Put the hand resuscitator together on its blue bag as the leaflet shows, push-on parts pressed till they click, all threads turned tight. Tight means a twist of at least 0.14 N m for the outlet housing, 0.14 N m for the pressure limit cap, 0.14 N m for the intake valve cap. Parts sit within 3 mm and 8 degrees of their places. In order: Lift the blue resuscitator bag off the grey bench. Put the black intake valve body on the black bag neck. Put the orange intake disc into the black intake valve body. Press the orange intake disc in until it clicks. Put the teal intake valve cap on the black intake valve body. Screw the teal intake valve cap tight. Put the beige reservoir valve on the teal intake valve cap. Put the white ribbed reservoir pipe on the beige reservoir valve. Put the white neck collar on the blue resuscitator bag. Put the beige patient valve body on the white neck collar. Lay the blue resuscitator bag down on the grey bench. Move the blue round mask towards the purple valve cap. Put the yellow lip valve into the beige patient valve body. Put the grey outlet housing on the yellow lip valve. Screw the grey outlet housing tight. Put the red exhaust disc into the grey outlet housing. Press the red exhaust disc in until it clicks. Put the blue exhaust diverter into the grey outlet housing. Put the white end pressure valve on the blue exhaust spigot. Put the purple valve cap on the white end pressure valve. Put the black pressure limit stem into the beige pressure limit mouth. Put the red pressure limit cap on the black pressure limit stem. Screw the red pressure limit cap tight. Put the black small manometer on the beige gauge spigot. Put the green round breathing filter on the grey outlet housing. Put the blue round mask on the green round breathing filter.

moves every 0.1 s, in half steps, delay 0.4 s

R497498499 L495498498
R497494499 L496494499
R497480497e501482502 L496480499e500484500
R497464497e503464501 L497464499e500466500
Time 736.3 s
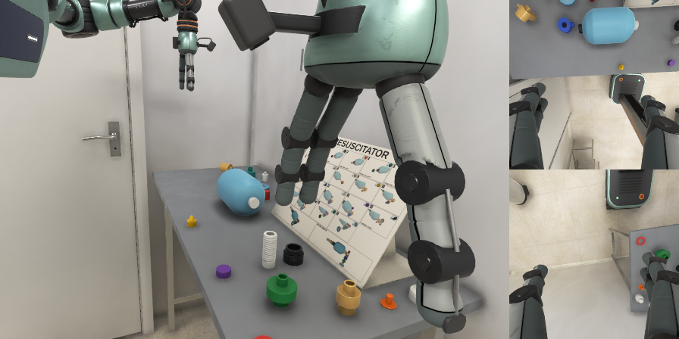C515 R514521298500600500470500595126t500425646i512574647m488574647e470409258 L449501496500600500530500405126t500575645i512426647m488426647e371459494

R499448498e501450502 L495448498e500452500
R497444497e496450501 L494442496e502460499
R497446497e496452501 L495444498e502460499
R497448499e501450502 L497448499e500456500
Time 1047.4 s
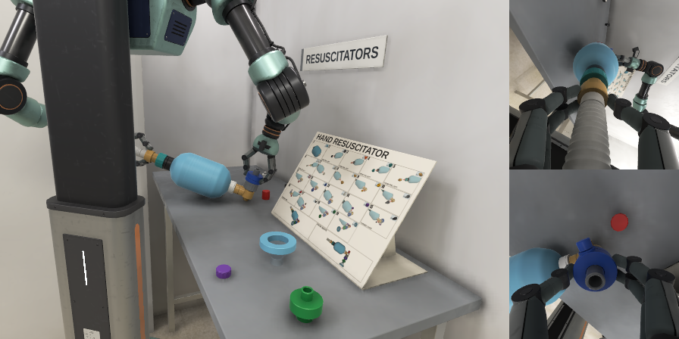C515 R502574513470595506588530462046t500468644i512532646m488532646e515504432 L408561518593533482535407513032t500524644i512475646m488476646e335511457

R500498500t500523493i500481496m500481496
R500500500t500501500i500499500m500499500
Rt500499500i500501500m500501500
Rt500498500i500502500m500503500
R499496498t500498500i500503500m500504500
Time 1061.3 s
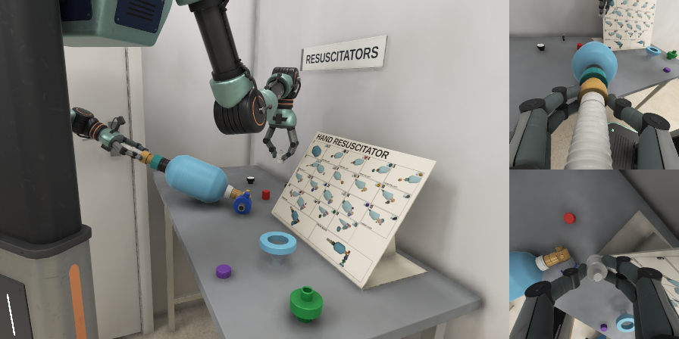C515 R522552499499600501592501461017t500484643i512518646m488518646e492514428 L406561511588546490495489401032t500524644i512475646m488476646e322511448

L495498515500498500500 B490498494
Rt500533480i500468483 L496498514 B491499495
L498496511 B493499495
L495496510500498500500 B494499496
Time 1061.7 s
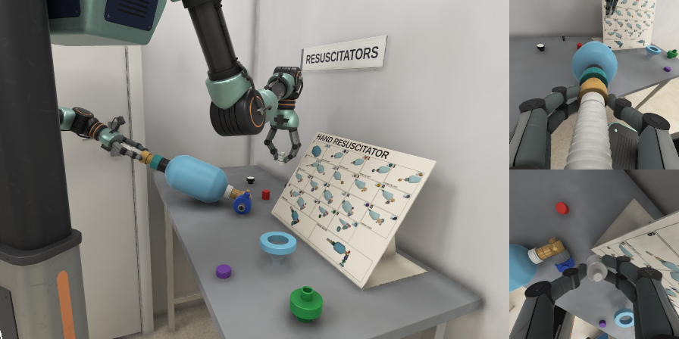C515 R522552491499600501591501459017t500484643i512518646m488518646e491514421 L406561511588546490495489401032t500524644i512475646m488476646e321511448

L497498510 B495499497
L498500505 B495499498
L499498503 B497499498
hold
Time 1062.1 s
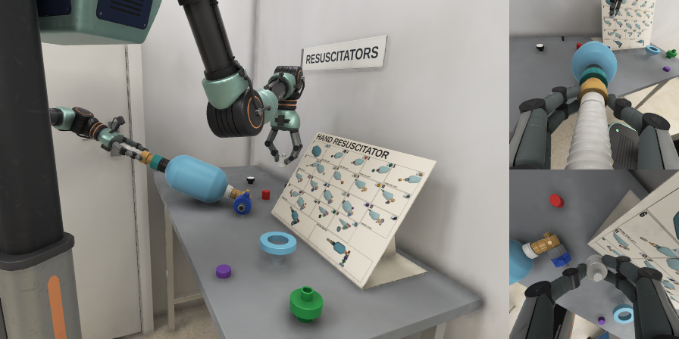C515 R523552486499600501591501457017t500484643i512518646m488518646e490514416 L406561511588546490494489401032t500524644i512475646m488476646e321511448

hold
hold
hold
L499496498
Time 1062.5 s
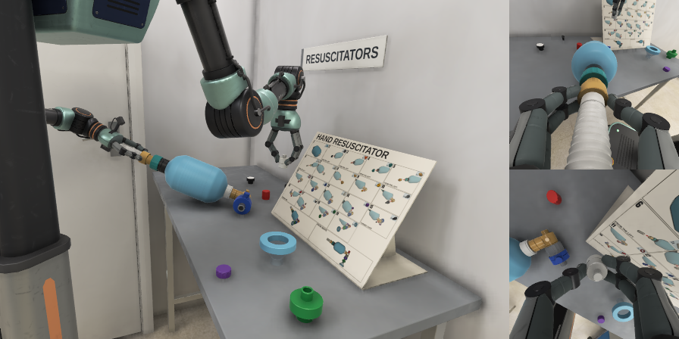C515 R523552483499600501590501457017t500484643i512518646m488518646e490514414 L406561511588546490495489401032t500524644i512475646m488476646e321511448

hold
hold
hold
hold
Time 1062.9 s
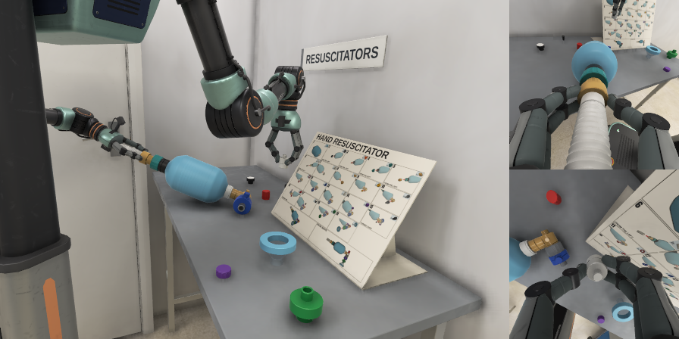C515 R523552484499600501590501457017t500484643i512518646m488518646e490514414 L406561511588546490495489401032t500524644i512475646m488476646e321511448

R473516497501496510500
R445536494503492520500
R414556490505490532500
R400558487507490538500
